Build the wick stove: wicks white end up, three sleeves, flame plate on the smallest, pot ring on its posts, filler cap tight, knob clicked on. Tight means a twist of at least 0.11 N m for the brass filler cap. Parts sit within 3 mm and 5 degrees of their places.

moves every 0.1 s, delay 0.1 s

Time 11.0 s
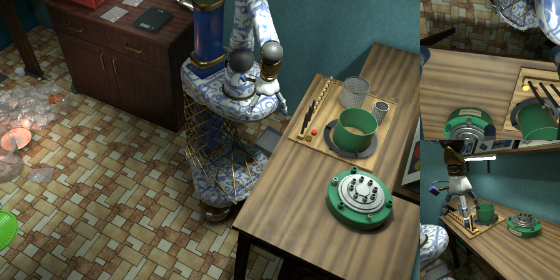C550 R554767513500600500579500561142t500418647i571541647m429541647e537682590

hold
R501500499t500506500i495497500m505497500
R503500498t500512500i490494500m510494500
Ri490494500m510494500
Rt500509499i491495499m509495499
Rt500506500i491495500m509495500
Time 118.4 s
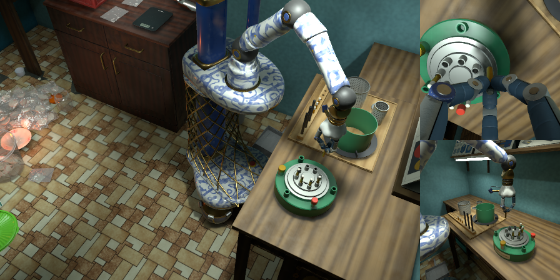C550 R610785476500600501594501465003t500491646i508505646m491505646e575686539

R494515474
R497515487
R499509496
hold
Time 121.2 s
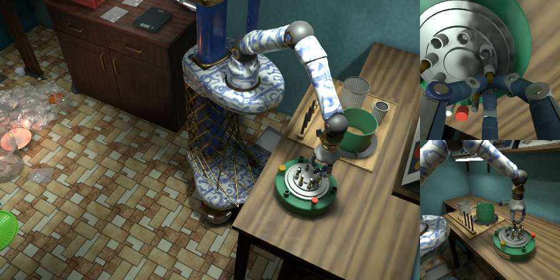C550 R606801464502600500594498465009t500488646i511507647m488507646e577696528

R500490500t500496500i504502500m497502500
R500480503t500496500
R502473515
R505472529
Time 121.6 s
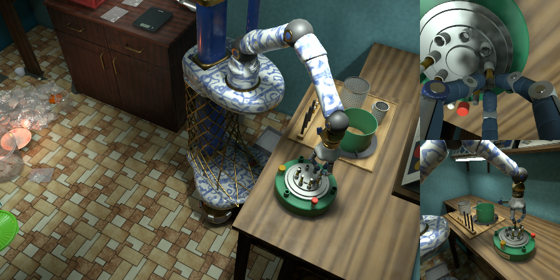C550 R607797464503600500594498465016t500484646i514508647m486508646e576694529

R509478544500500501500
R512487555
R513496561
R513501562
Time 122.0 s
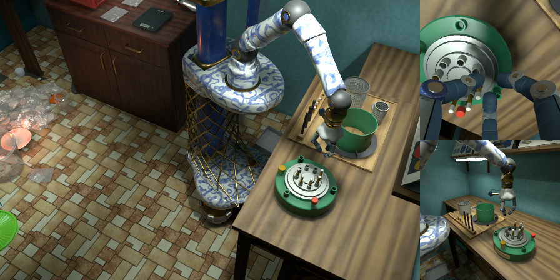C550 R610788481502600499593498465018t500483646i515509647m485509646e574683542

R514503561
R515505561
R516506561501500501500
R517506560
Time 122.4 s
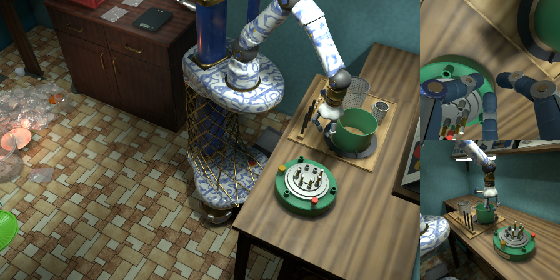C550 R616789507502600499594498465018t500483646i515509647m485509646e572676556

R518506560
R517507560
R516508560
R515510560
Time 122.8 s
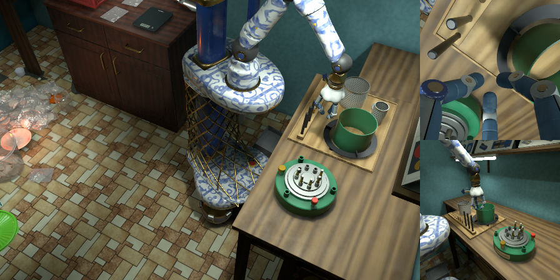C550 R623792533501600499594498465018t500483646i515509647m485509646e572673566

R512513559501500501500
R510516559
R507520559e514505522
R505523556e516508523
